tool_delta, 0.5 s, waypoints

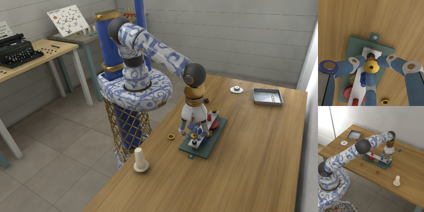R 84 572 621, 0 100 0, -72 1 69, 23, tips 0 -19 146, 16 10 145, -17 9 145. Base. Camera 1504, -5 57 82, 100 8 0

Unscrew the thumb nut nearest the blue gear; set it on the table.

R567490542500500598485t500507497i491496496m510495495 B500500500
